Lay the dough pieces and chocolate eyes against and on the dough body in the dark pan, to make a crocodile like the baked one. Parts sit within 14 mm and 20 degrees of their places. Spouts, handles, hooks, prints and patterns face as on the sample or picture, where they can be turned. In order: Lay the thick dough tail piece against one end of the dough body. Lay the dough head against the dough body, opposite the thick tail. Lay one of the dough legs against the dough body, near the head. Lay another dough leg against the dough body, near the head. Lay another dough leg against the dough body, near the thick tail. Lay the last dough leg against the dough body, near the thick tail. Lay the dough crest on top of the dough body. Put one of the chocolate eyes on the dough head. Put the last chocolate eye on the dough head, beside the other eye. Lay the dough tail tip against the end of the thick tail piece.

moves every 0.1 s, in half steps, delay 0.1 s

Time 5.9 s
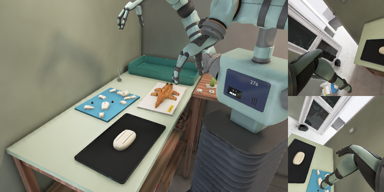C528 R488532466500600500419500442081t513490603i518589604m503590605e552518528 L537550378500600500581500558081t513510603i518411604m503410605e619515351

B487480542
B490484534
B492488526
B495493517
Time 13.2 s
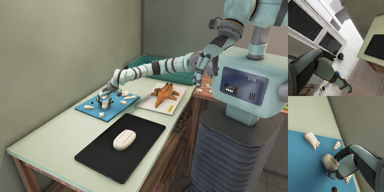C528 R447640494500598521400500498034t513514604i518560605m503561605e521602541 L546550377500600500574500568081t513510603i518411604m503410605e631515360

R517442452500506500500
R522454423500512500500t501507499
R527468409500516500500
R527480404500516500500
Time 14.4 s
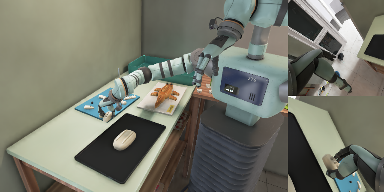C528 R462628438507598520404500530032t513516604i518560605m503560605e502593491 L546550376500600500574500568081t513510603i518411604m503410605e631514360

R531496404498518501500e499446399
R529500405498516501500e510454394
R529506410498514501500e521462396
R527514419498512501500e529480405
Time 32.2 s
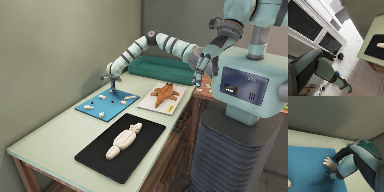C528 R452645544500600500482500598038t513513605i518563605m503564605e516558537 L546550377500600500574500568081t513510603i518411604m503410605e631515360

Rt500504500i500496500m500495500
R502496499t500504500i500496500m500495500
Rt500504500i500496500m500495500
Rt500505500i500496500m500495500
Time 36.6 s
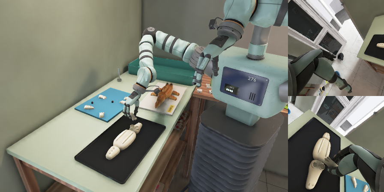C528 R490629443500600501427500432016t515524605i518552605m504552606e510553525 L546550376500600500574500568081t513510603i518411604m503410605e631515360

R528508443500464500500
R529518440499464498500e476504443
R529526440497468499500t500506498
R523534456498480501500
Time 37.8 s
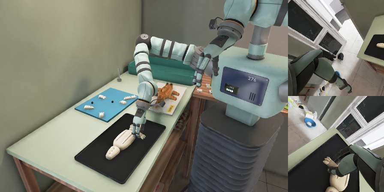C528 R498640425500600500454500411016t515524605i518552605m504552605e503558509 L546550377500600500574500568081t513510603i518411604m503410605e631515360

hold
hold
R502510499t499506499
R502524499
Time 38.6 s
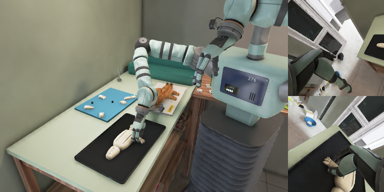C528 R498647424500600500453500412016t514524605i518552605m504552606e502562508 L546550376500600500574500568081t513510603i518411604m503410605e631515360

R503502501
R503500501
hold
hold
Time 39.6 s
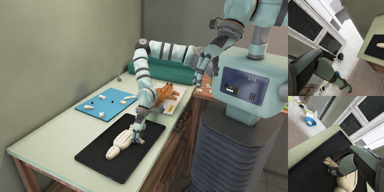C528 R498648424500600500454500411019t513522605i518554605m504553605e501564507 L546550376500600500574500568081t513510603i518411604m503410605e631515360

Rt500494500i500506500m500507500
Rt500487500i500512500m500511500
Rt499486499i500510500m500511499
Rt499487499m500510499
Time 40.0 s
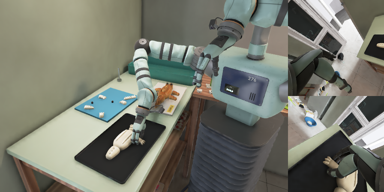C528 R498648424500600500454500411033t513516605i518562605m504561605e501564507 L546550376500600500574500568081t513510603i518411604m503410605e631515360

Rm499507499
Rt499500500m500502500
Rt500505501m500498501
Ri499501500
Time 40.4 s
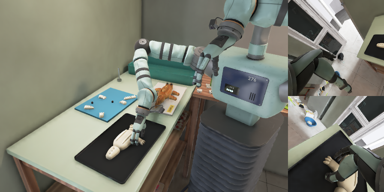C528 R498648425500600500454500411047t512507604i518565605m503569605e501564507 L546550377500600500574500568081t513510603i518411604m503410605e631515360

hold
R502498499t500504500i500498500
Rt501507499i500495499m500498499
hold
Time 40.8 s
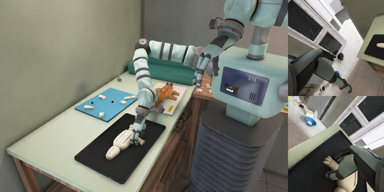C528 R498648424500600500453500411041t512512605i518565605m504566605e501564507 L546550376500600500574500568081t513510603i518411604m503410605e631515360

R503494501t500506500i500497500m500498500
R503476501t500498501i500504501m500501501
R503456501
R500440515t500496500m500501500
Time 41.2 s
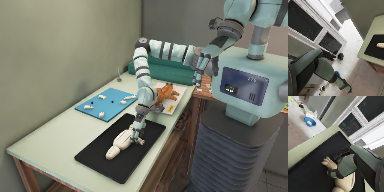C528 R498645425500600500453500411036t513516605i518563605m504565605e502562508 L546550376500600500574500568081t513510603i518411604m503410605e631515360

R492432534500502500500
R484444559500506500500
R478462581502510499500
R473476591502512499500
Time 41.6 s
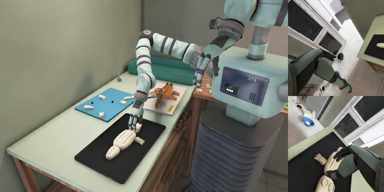C528 R494632437500600500450500414040t513513604i518566605m504566605e509554523 L546550376500600500574500568081t513510603i518411604m503410605e631515360

R472486594500512500500
R472494594500512500500
R474496593502512499500
R472496594502512499500
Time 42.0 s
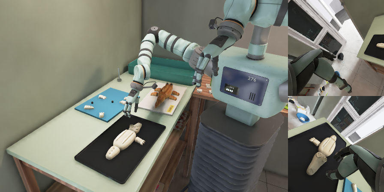C528 R488631456500600500443500418040t513513604i518566605m504566605e517553537 L546550377500600500574500568081t513510603i518411604m503410605e631515360

R472498594501510502500
R472498594501510502500e552504547
R472496594502512499500
R472498594502512499500
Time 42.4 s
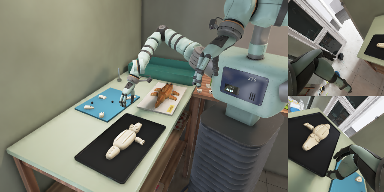C528 R482630477500600499436500423040t513513604i518566605m504566605e530553549 L546550377500600500574500568081t513510603i518411604m503410605e631515360

R472500594503512501500
R475502589501510502500
R476506582500508500500e527508517
R482512566502506499500e516514513
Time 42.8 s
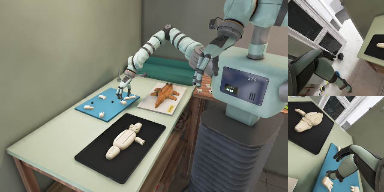C528 R475632499500600499429500429040t513513604i518566605m504566605e541554557 L546550376500600500574500568081t513510603i518411604m503410605e631515360

R488516544503504501500e504508505
R496510521
R500500506
R502496499500500500500
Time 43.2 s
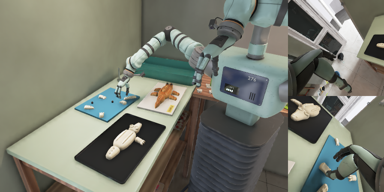C528 R473635506500600500428500431040t513513604i518566605m504566605e542555557 L546550377500600500574500568081t513510603i518411604m503410605e631515360

R504496498
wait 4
R504496500
hold
hold
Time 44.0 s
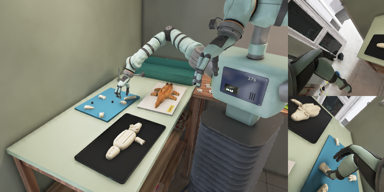C528 R473635506500600500428500431040t513513604i518566605m504566605e542555557 L546550376500600500574500568081t513510603i518411604m503410605e631515360

hold
R504514498t500506500i500495500m500495500
R504532498
R502536499i500495500m500495500
R502532499t500504500i500495500m500495500e473494483
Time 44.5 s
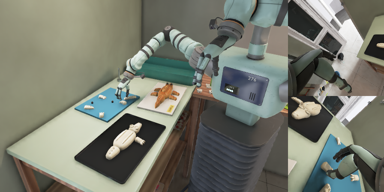C528 R473640505500600500428500431032t513517605i518562605m504562605e539555556 L546550377500600500574500568081t513510603i518411604m503410605e631515360

R503524501t500504500i500495500m500495500
R504516500t500504500i500495500m500495500
Rt500504500i500494500m500495500
Rt500504500i500494500m500495500
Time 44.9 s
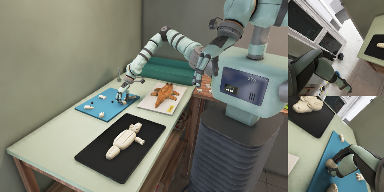C528 R473645505500600500428500431023t513521605i518556605m504556605e536555554 L546550376500600500574500568081t513510603i518411604m503410605e631515360

Rt500499500i500499500m500495500
Rt500504499i500498499m500500499
R502496499t500508498i500496498m500500499
R502484499
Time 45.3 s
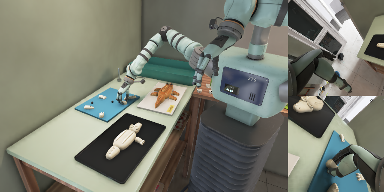C528 R473645506500600500428500431020t513521605i518554605m504554605e536555554 L546550377500600500574500568081t513510603i518411604m503410605e631515360

R504468498t500508498i500495499m500498499
R505450491
R505438481500498500500
R505442450500494500500t501506499
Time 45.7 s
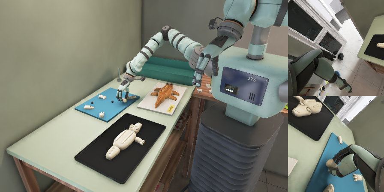C528 R473637504500600500428500431018t512524604i518554605m504554605e540553556 L546550377500600500574500568081t513510603i518411604m503410605e631515360

R504452422500490500500
R502468406500486500500
R504482401498484501500
R506490400498486501500
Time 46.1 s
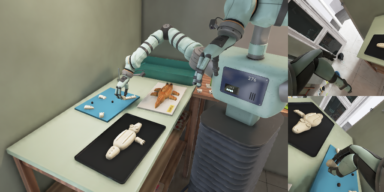C528 R473629490500600501433501426017t513524604i518553605m504554605e535552552 L546550376500600500574500568081t513510603i518411604m503410605e631515360

R506494400500486500500
R506496400498484501500
R506498400498486501500
R506502400501486502500
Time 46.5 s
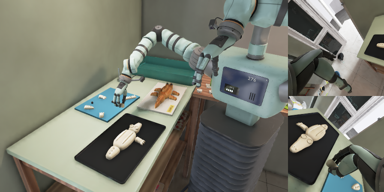C528 R474629464500600500443500418017t513524604i518553605m504554605e519553539 L546550377500600500574500568081t513510603i518411604m503410605e631515360

R505508403501486502500e445504426
R504520412498486501500
R505530424498488501500
R505538450
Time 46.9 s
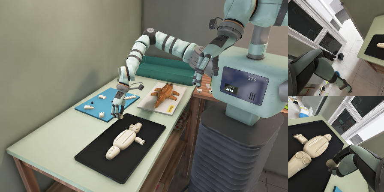C528 R474633444500600501452501412017t513524604i518553605m504554605e508556523 L546550376500600500574500568081t513510603i518411604m503410605e631514360

R504536474498498501500
R503520492
R502504499
hold
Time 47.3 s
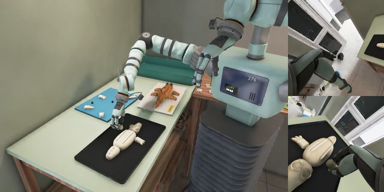C528 R474639438500600500454500411017t513524604i518553605m504554605e506558519 L546550376500600500574500568081t513510603i518411604m503410605e631514360

hold
R502510499t502506499i499495499m500498500
R502526499
R504528498
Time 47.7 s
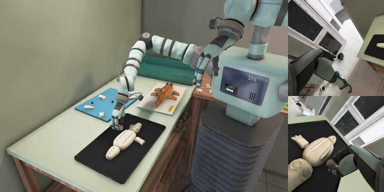C528 R474642438500600500454500411017t513524604i518553605m504554605e505560518 L546550376500600500574500568081t513510603i518411604m503410605e631514360

R504524500
R503518501
R503512501
hold
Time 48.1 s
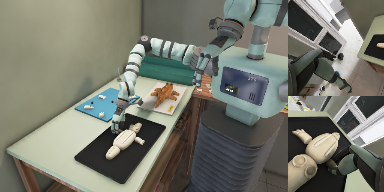C528 R474647438500600500454500411016t514524604i517553606m504553605e504562517 L546550376500600500574500568081t513510603i518411604m503410605e631514360

hold
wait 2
Rt500503499i500498499m500499500
Rt499500500i500501500m500501500
Rt500499500
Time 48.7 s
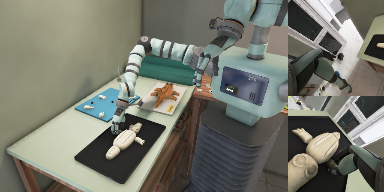C528 R474648438500600500454500411018t513524605i517554606m504554605e504562517 L546550376500600500574500568081t513510603i518411604m503410605e631514360

Rt500498500i500502500m500502500
Rt500498500i500502500m500503500
Rt500497500i500503500m500503500
Rt500492500i500510500m500508500
Rt500490500i500510500m500509500
Rt500493500i500509500m500508500
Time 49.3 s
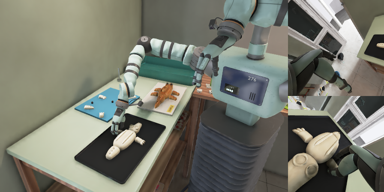C528 R474648438500600500454500411025t513520605i517558606m504558605e504562517 L546550376500600500574500568081t513510603i518411604m503410605e631514360

hold
Rt499499500i500501500
hold
R504486498
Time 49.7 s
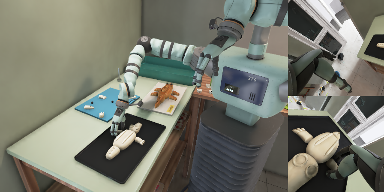C528 R474648438500600500454500411040t513513605i517566606m504566605e504562517 L546550376500600500574500568081t513510603i518411604m503410605e631514360

R504464500
R500444511
R490430528
R481436552500496500500
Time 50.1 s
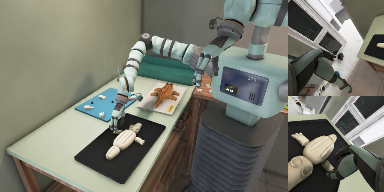C528 R473637441500600500454500411040t512513605i517566606m504566605e507557522 L546550376500600500574500568081t513510603i518411604m503410605e631514360

R469454576500494500500
R462472590500494500500
R460486595502492499500
R460492595502492499500
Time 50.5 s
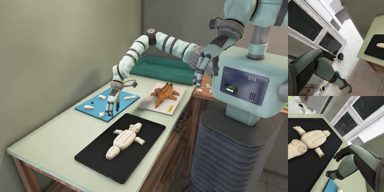C528 R466631457500600500458500409040t512513605i517566606m504566605e513555531 L546550377500600500574500568081t513510603i518411604m503410605e631514360

R460496595500492500500
R460496595501492502500
R462496594501492502500
R469496580
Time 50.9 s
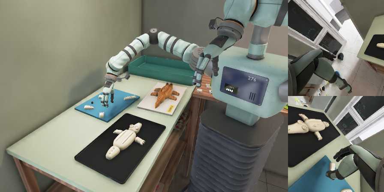C528 R455630482500600500464500407040t512513605i517566606m504566605e518556538 L546550376500600500574500568081t513510603i518411604m503410605e631514360

R481496552500496500500
R487496531
R489498526e496514502
R491498525503498501500e498520505
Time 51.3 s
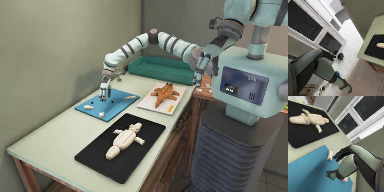C528 R451630490500600500466500406040t512513605i517566606m504566605e518556539 L546550377500600500574500568081t513510603i518411604m503410605e631515360

R492496527e499526509
R490496528500498500500e499526507
R483498546498496501500e500540511
R468496574498494501500e495562509
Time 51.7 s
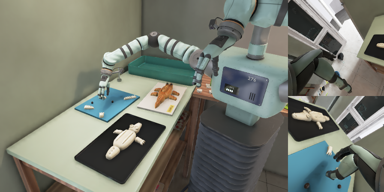C528 R448630497500600500468500405040t512513605i517566606m504566605e518561541 L546550377500600500574500568081t513510603i518411604m503410605e631515360

R463500594500494500500e489574500
R463504592501494502500e480578483
R469510576e472568469
R479518554e470556459
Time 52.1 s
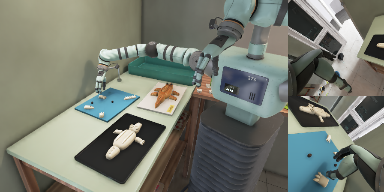C528 R439631516500600499472499404040t512513605i517566606m504566605e516575540 L546550377500600500574500568081t513510603i518411604m503410605e631515360

R490514528502498499500e478536459
Re487514475
hold
R504494498
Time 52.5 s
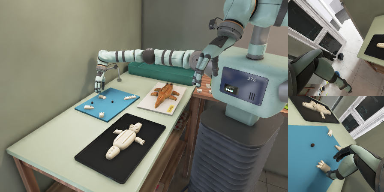C528 R437635522500600500473500404040t512513605i517566606m504566605e512583534 L546550376500600500574500568081t513510603i518411604m503410605e631515360

hold
Rt500501500i501499500
R504506498t500506500i501494500m500495500
R504524498
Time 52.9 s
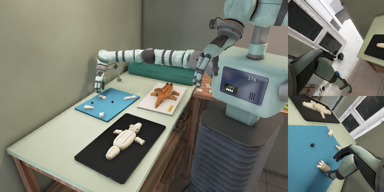C528 R437635522500600500473500404040t513513605i518566606m504566605e512583534 L546550377500600500574500568081t513510603i518411604m503410605e631515360

R504534498i500494500e498530486
R504534498t500505500i500494500m500495500e497532484
R504528500t500504500i500494500m500495500e497524482
R504518498t500504500i500494500m500495500e497516484
